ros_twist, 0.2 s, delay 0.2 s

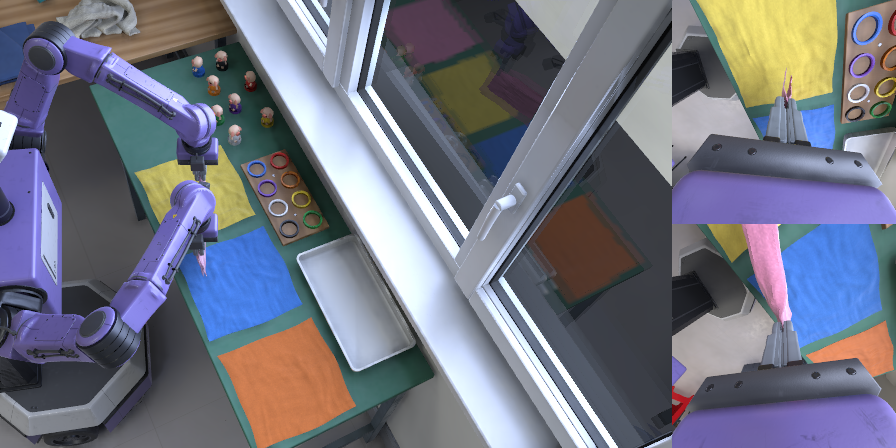R 459 -67 913, 0 -1 -100, 99 -11 0, 2. L 481 143 913, 0 0 -100, 99 -12 0, 4. Base. Camera 476 -859 2410, 18 47 -86, 98 -18 11

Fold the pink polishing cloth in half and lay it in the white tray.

right_twist: {linear: {x: 0.000, y: 0.000, z: 0.000}, angular: {x: 0.00, y: 0.00, z: 0.00}}
right_gripper: {position: 0.000}
left_twist: {linear: {x: 0.000, y: 0.000, z: 0.000}, angular: {x: 0.00, y: 0.00, z: 0.00}}
left_gripper: {position: 0.003}
cmd_vel: {linear: {x: 0.000, y: 0.000}, angular: {z: -0.64}}
